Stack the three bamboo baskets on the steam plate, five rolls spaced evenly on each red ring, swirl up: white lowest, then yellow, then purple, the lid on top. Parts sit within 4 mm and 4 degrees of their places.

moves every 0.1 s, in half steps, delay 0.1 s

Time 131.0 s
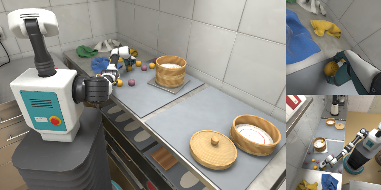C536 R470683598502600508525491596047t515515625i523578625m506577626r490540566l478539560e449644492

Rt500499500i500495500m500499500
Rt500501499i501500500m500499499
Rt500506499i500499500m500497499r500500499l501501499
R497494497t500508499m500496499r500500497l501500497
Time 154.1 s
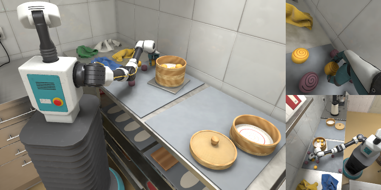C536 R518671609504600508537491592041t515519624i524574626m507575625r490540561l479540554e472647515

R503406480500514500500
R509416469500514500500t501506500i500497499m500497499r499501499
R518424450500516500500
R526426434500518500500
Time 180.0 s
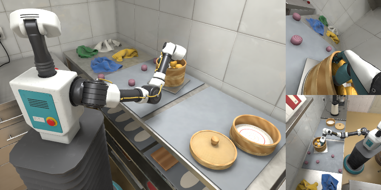C536 R533656545499597525449478583038t515519624i524570625m507574625r490542558l479541553e506649457

Rt500496500i500504500m500504500
Rt500493500i500509500m500507500r500500502l500500501
R499496499t500495500i500508500m500505500r500499504l500500503
R499492499r500499505
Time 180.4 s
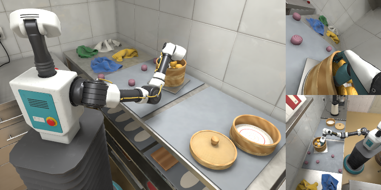C536 R533656545499597525449478583047t515515624i524575625m507578625r490542559l478541554e506649457

R497482497r500499504
R497466497r500499503l500500502
R497446497r500500502
R497424497t500501500r500500502
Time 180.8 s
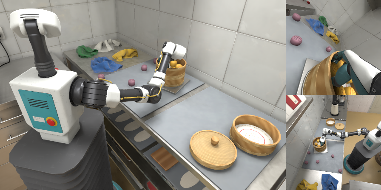C536 R534652545500597526449478583054t515512624i524580625m507581625r490540565l478541557e507646458

R496410498l500499501
R496416498
R496434498
R497462497l501499501
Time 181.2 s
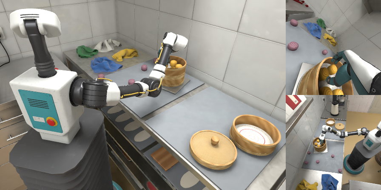C536 R533637545499597526449478583053t515513624i524580625m507581625r490540566l478540559e506638463

hold
hold
hold
R496496498
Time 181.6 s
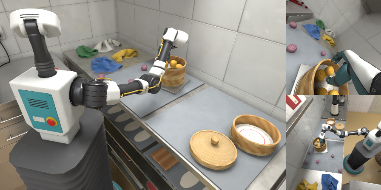C536 R534634545499597525449478583053t515513624i524580625m507581625r490540566l479539559e506636464

Ri499501500
Rt500497500i499504501m500502500r500500501
Rt500490501i499512501m499508501r500498512l500499504
Rt500481500i498516501m498517501r499508537l501501526
Rt500479498i498520498m498521500r497539553l497524546
Rm498517499r498565540l492558539
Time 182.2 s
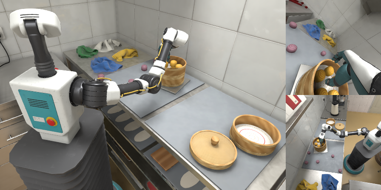C536 R533634545499597525449478583081t515498625i522596627m505594626r489541593l480537577e506636464

Rr499550518l491559517
Rr500526500l497540496
Rr500512498l500515494
Rl501506496
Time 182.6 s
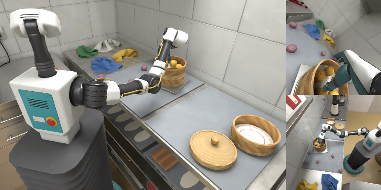C536 R533634545499597525449478583096t515488623i521605624m504606625r488599623l471598606e506636464

hold
hold
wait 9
R506498486500502500500t500516502i500490501m500489500r500489500l500490505
R519500474499506501500t500517502i500488501m500488500r500488500l500489505
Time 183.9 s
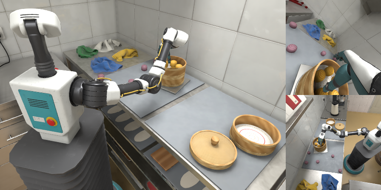C536 R533634545499597525449478583096t515488623i521606624m504606625r488607622l473601604e506636464

R537504454499516501500t500515501i500487500m500488500r500489500l500488504
R544506445499526501500t500510500i500489500m500488500r500489500l500489501
R545506443499536501500t500510500i500488500m500488500r500489500l500496500
R538504450500540503500t500505500i500489500m500488500r500489500l500497500
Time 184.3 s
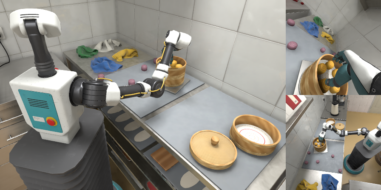C536 R541636537502597524460478589065t515508625i521588625m504589625r488590622l473583609e513641453

R535504456501540501500t500503500i500495500m500495500r500496500l500498500
R534506460500540500500t500502500i500497500m500495500r500495500
R535504459499542501500t500503500
R535504459499542501500t500500499m500499500
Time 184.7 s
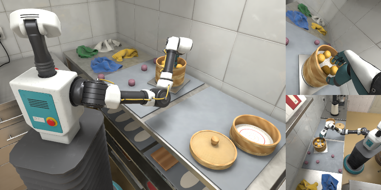C536 R549637528507597523486478597052t515513625i521579625m504580625r488581622l473581609e518646441

R537504457499542501500t501505499i500496499m500498499
R535506459497540500500t500501500i500499500m500499500
R535504459497540500500
R535504459499540499500m500501500
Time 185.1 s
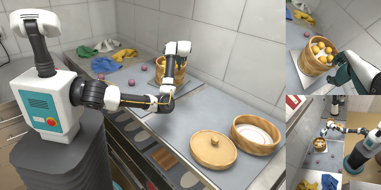C536 R557639520512597519514479597047t515516624i521577625m504578625r488580622l473581609e521647431

R535504459499542499500
R537506457499542499500
R535504456499542499500
R537504457499542499500
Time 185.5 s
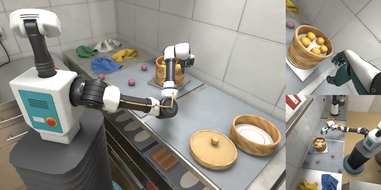C536 R564641512518597514540480589048t515515625i521578625m504579625r488580622l473581609e524646422

R537504457499542499500
R537506457499542499500
R537506454497542497500
R535504456499540496500
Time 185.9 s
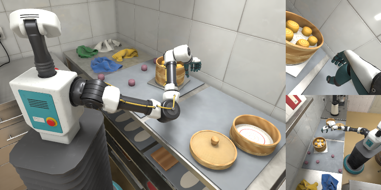C536 R572642503521597508563480575048t515515625i521578625m504579625r488580622l473581609e525645418

R537504454500542497500
R537504454500540497500
R538506453500542497500
R537506454500540497500
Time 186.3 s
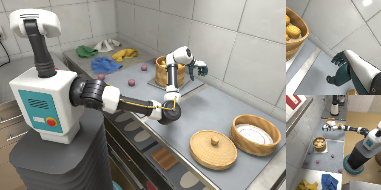C536 R579644495524597503579479557048t515515625i521578625m504579625r488580622l473581609e525645415

R537508451500542497500
R537506451502542496500
R537506449502542496500
R537504449502540496500
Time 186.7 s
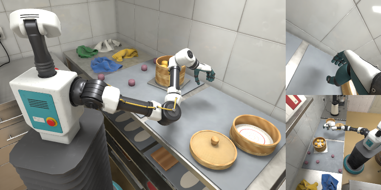C536 R588646485526596496593476529048t515515625i521578625m504579625r488580622l473581609e525646415

R538504444503540494500
R538506444504542496500
R540506443504542496500
R538506444504542496500
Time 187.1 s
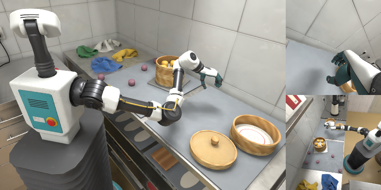C536 R596648474526596491596474502048t515515625i521578625m504579625r488580622l473581609e525645414

R538506444506540494500
R538506442507540496500
R538504439507540496500
R538504439506542497500
